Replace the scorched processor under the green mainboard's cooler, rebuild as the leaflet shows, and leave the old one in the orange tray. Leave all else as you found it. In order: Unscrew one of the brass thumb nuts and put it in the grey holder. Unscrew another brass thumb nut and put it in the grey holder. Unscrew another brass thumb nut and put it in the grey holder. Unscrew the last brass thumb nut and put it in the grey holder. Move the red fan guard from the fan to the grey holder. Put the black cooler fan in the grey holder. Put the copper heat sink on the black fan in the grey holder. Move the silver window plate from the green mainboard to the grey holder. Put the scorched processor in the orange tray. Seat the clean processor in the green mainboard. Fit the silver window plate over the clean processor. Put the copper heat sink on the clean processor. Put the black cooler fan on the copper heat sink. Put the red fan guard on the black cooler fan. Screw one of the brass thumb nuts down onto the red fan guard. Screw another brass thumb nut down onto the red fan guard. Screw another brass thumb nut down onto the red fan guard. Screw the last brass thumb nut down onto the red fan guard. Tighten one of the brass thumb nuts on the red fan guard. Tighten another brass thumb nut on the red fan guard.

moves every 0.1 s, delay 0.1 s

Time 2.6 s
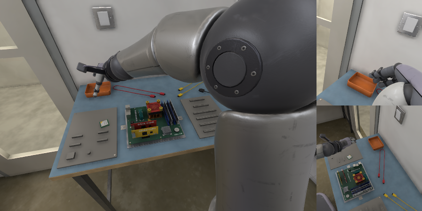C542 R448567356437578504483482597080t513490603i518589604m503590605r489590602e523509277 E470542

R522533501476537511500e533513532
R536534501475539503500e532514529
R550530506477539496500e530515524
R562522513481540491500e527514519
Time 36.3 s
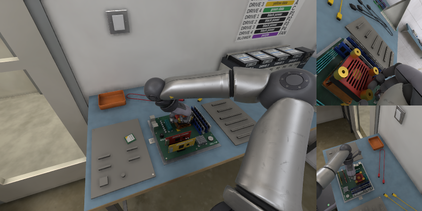C542 R525602342500600499600500506011t514523591i514556592m506537562r491534555e565539306 E470542

R497499499501571500500
R497499499501570500500e484501507
R498499499500570500500
R498499500500570500500e511512505
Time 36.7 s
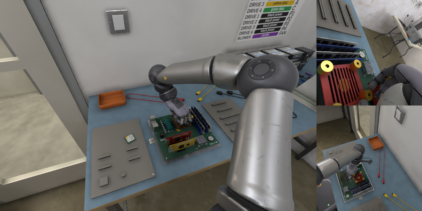C542 R524602342500600500568500427011t514523591i514556592m506537562r491534555e553533307 E470542

R498499500500570500500
R499499500500570500500e537517496
R499499500500570500500e554529491
R499500500500571500500e567545486
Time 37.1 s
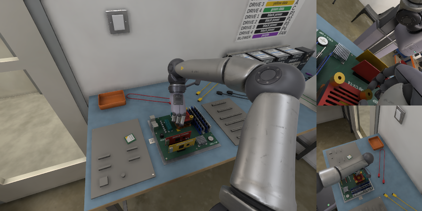C542 R524602343501600501488501401011t514523591i514556592m506537562r491534555e559537308 E470542

R499499500500571501500e571559479
R500499500500571501500e566572473
R499499500500570500500e554579471
R500499500500570500500
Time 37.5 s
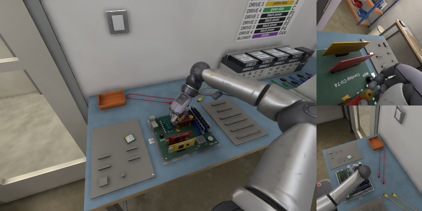C542 R523602343501600500417501445011t514523591i514556592m506537562r491534555e582556301 E470542

R501498501500564501500
R501497501500555501500
R500499500500541501500
R500500500500529500500e505514489
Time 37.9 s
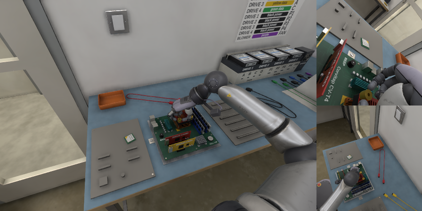C542 R524602344500600500401500517011t514523591i514556592m506537562r491534555e593579291 E470542

R499500500500516500500
hold
hold
hold
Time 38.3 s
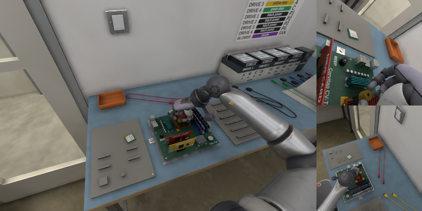C542 R524602344500600500407500536011t514523591i514556592m506537562r491534555e595583288 E470542

R500500499t500504500i500495500
R500501499499499500500t500505500i501495500
Ri501494500
Rt500501500i501494500
R499500499500499500500t500498499i500498499
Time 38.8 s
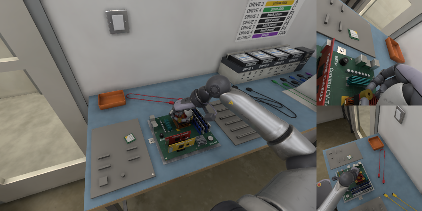C542 R524602344500600499406500535005t514527591i515551592m506537562r491534555e595583288 E470542

R499500499500498500500t501502498i501496497m500500499r500500499
R499500499500491500500t501507496i501493495m500500497r500500497
R499500499500481500500
R499499499500468500500t501507497i502492496m500500497
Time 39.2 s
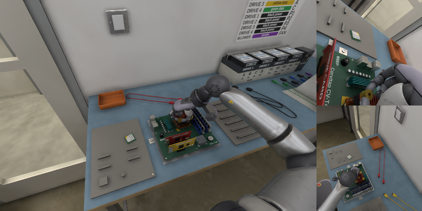C542 R524602344500600499404500529004t515527589i515550591m506537560r491534554e595582288 E470542

R498499499500456500500m500500497r500500498
R498499498500445500500t501508497i502491495r500500498
R499499497500436500500i501490495m500500497r500500498
R499499497500431500500r500500498
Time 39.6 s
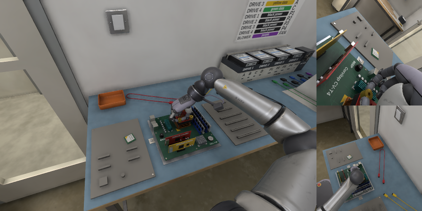C542 R523602343501600499404500474003t515527590i516550592m506537557r491534551e591572294 E470542

R499499497500430501500m500500498r500501498
R499499497500429501500m500500498r500501498
R500499497500429501500
R500499497500429500500
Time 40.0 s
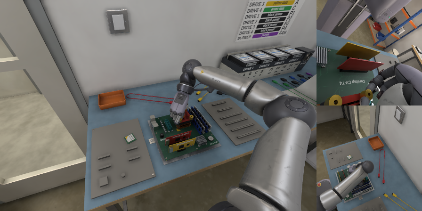C542 R523602343500600500458500409003t515527590i515549592m506537554r491535549e577556306 E470542

R500500498500430500500m500501499r500501499
R500500498500430500500e468474506
R501499498500430501500e473465497
R502499499500429500500
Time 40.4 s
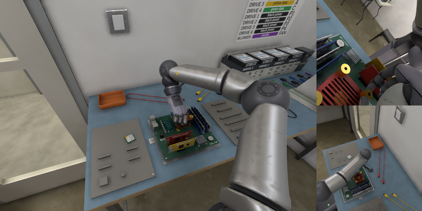C542 R523602342500600500542500409004t515527590i516549592m506538553r491536548e563550312 E470542

R502499499500429500500
R502499500500429500500
R502499500500430501500
R501499501500430500500
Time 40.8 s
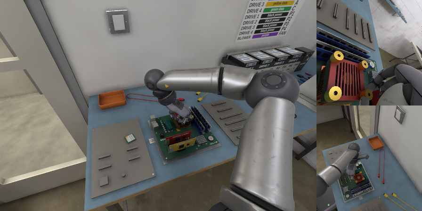C542 R525602342500600500597500474004t515527590i516549592m506538553r491536548e561542310 E470542

R501499501500430500500
R500499501500430500500
R500499501500430500500
R498499501500429500500e555562477
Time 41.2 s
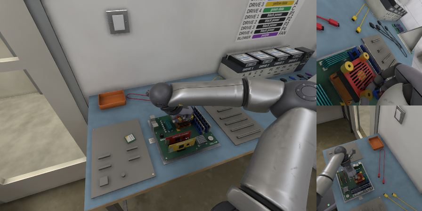C542 R525602343500600500582501557004t515527590i516549592m506538553r491536548e573544304 E470542

R498499501500429500500
R498499501500430500500
R498500501501431500500e527582468
R498500500501437500500
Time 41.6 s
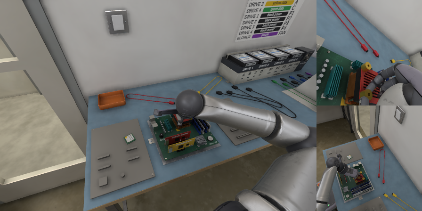C542 R524602343499600499509501600004t515527590i515549592m506538553r491536548e590570295 E470542

R499500500501446499500e509532478
R499499500501460499500
R499499500500472500500
R499499500500485500500
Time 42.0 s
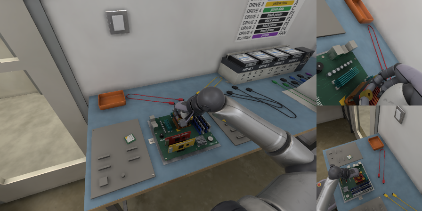C542 R524602344500600500449500586004t515527590i516549592m506538553r491536548e595586287 E470542

hold
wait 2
Rt500506498i501493496
R499499499500502500500t500502499i500497499
R500499499500509500500t500499500i500501500
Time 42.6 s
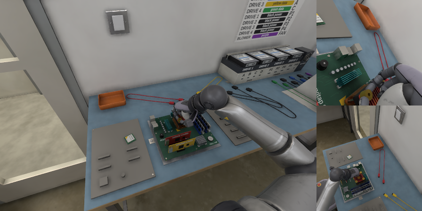C542 R524602344500600500442500581004t515527590i515549592m506538553r491536548e595587286 E470542

R500499499500519500500t500498500i500502500
R500500499500532500500t500496500i500503500
R500500499500543500500t500495501i500504500
R500500498500555500500t500498500
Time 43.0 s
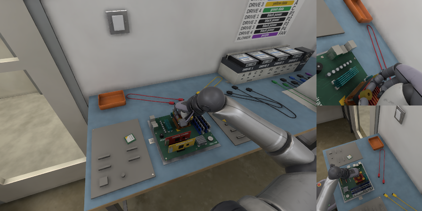C542 R524602344500600500459500591008t515525590i515551592m506538553r491536548e595585287 E470542

R499499498500564500500i500504500m500499502r500499502
R499499499500569500500i499502499m500499505r500499504
R499499499500571499500t499501500m500498506r500499505
R498499498500571499500m500499506r500499505e451437531
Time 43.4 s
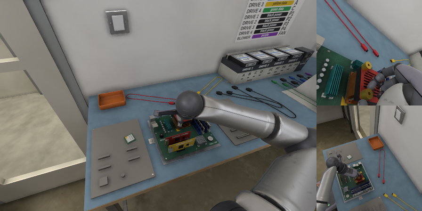C542 R525603343500600499531501595011t515522590i515556592m506537555r491535549e589568297 E470542

R498499498501570499500m500500504r500499504e446436521
R498499498501570499500m500501503e441435511
R499498498501571499500e440440503
R499497498501572499500e444456501
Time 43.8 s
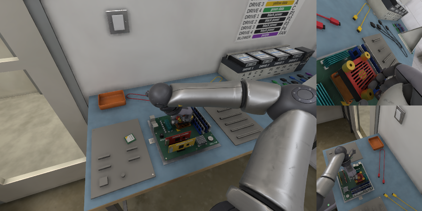C542 R525603342500600499592501538011t514523590i514556591m506537561r491534555e571544305 E470542

R498497499501571499500e453473501
R497498500501571500500
R497499500500570500500
R498499499500570500500
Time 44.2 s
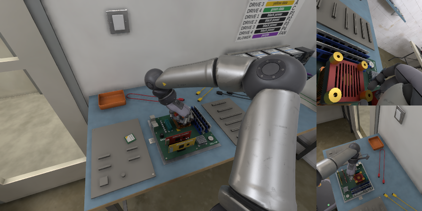C542 R524602343500600500588500453011t514523590i514556591m506537562r491534555e554532306 E470542

R498499499500570500500
R498499499500570500500
R498499500500570500500e537517496
R499499500500570500500e555530492
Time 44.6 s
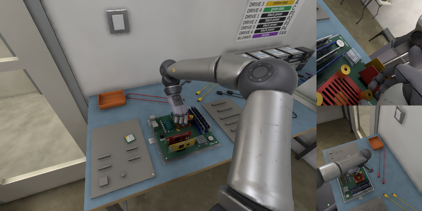C542 R524602343500600500520500402011t514523590i514556591m506537562r491534555e555535308 E470542

R500500500500571500500e568546486
R500500500500571500500e570560480
R499499500500571500500e565571473
R499498500500570501500e554578470
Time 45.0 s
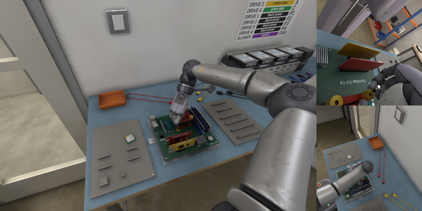C542 R523602343501600500438501421011t514523590i514556591m506537562r491534555e577549303 E470542

R500498501500570501500
R500498501500564501500e527562471
R500499501500555501500
R501500500499541500500
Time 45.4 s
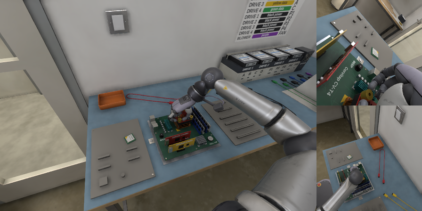C542 R523602344500600500400500494011t514523590i514556591m506537562r491534555e592575293 E470542

R500499500500528501500
R499499500500516500500
R499500500500507500500
R499500499
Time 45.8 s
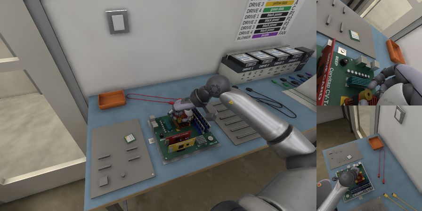C542 R524602344500600500406500534011t514523590i514556591m506537562r491534555e595583288 E470542

hold
hold
Rt500505500i500495500
R500500500500499500500
Ri500495500
